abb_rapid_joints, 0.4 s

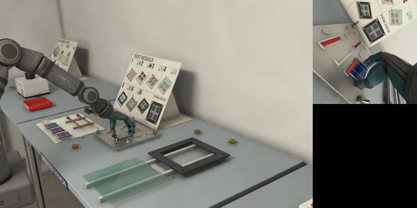R joints 136 -33 143 109 11 8 0, 552 75 29, 4 -19 -98, 100 8 2, 48, tips 13 9 104, 18 69 106, 3 70 105. Torso joints 525. Base. Camera 84 -1159 565, 43 85 -30, 88 -47 -8
MoveAbsJ [135.7,-32.6,143.5,108.6,11.2,8.0,-0.4], vmax, fine, tool0;
g_MoveTo 48.5;
Set_thumb [12.9,8.6,104.4];
Set_index [17.7,69.3,105.5];
Set_middle [3.5,70.1,105.4];
Set_torso [525.3];
Set_base [0.0,0.0,0.0];

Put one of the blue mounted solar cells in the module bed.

MoveAbsJ [135.5,-32.9,143.5,108.6,11.4,7.8,-0.2], vmax, fine, tool0;
g_MoveTo 33.5;
Set_thumb [12.6,15.6,104.8];
Set_index [17.6,64.6,105.4];
Set_middle [3.5,68.0,105.3];
